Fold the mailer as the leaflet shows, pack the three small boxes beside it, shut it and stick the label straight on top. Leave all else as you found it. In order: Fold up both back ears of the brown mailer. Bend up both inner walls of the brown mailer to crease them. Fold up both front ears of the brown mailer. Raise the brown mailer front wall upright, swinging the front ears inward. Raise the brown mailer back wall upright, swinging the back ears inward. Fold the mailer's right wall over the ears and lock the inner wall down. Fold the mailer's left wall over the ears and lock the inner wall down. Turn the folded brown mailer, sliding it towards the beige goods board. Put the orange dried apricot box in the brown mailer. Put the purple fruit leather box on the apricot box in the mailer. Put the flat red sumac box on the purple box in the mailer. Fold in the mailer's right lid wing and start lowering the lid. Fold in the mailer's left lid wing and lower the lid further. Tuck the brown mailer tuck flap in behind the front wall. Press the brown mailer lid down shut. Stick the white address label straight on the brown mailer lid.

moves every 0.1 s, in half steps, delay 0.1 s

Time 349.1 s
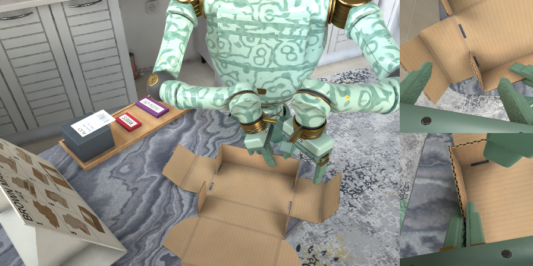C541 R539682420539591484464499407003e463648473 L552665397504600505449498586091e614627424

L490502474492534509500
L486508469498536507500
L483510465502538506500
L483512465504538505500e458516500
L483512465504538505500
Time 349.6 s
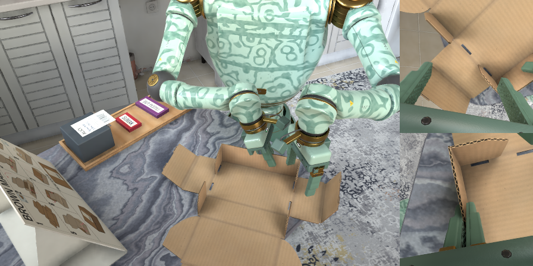C541 R539682420539591484464499407003e463649473 L549665389497600503479496598091e610632425

L483512465502538506500
L484512463502538506500
L485512465504536505500
L482512464504536505500
L483512465501536504500
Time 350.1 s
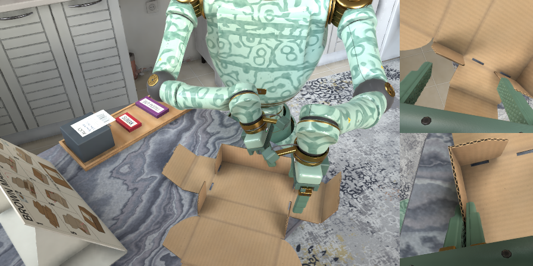C541 R539682420539591484464499407003e463649473 L545668381494599509513492599091e598634426

L484510469501532504500
L488508476501526504500
L494506487
L498502494498504501500
L499502498
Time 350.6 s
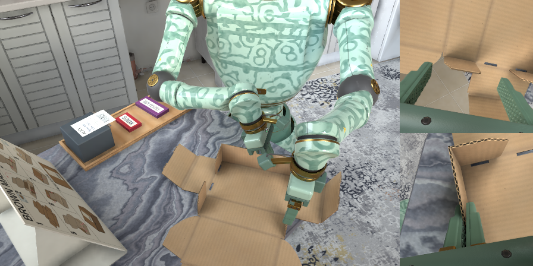C541 R539682420539591484464499407003e463649473 L542670375493599513535490593091e588630426

hold
L500508500
L501528502498500501500
L502550506
L503564510498500501500
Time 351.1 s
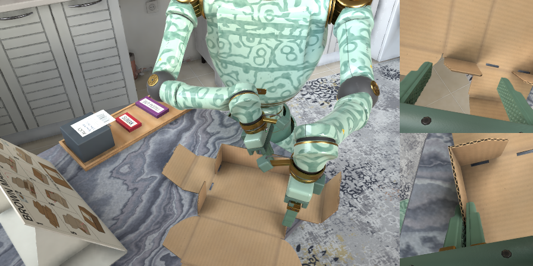C541 R539682420539591484464499407003e463649473 L542673376493599511535492593091e588631426

L504564511498500501500
L505542515
L507516517
L507498517
R501514502503498503500 L507492517
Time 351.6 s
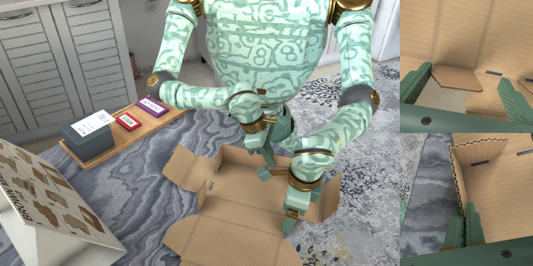C541 R539682420539591484464499407003e463649473 L543683379493599510535493593092e592640429

L508488519
L508488519
L507486521
L508486525
L509486529
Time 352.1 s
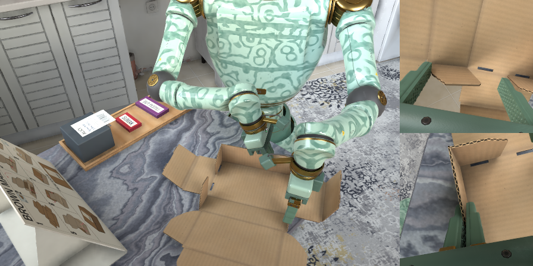C541 R539682420540591485465500406003e463649473 L544678382492599508535495594092e596641429

L512488532
L513492534
L514494538e538488494
L515500541e541488496
L516502543
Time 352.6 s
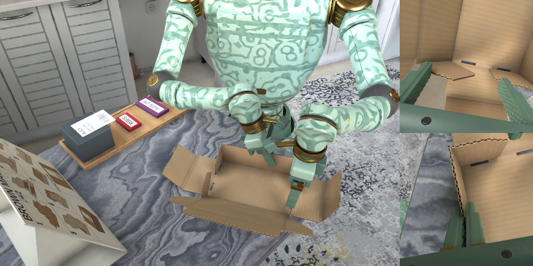C541 R539682420540591485465500406003e463649473 L547673390492599508535495594092e604640429

L515508541
L514514540
L516518537502500499500
L512522532501500502500
L508522520499500503500
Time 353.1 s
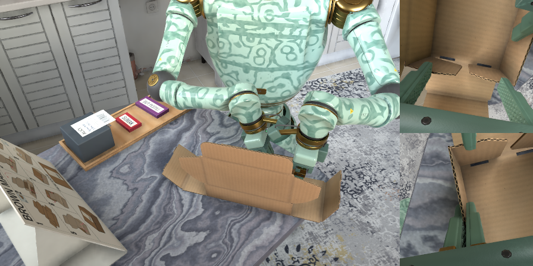C541 R539682420539591485465500406003e463649473 L550673399491599507535497594091e614641430

L505522509498500501500
hold
L501516502502500499487
hold
hold
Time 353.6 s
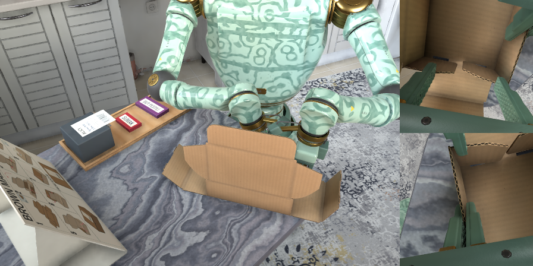C541 R539682420539591485465500406003e463649473 L551675401490599505535499594078e617643432

hold
hold
hold
L502516499
L503516501502500499494
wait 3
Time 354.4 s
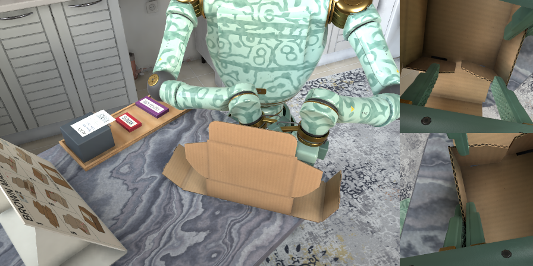C541 R539682420540591486465500406003e463649473 L551675402490599506535498594073e617643432

hold
L501514497
hold
hold
R499504498500500500500
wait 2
L501514497497500499500
R501504497500500500520
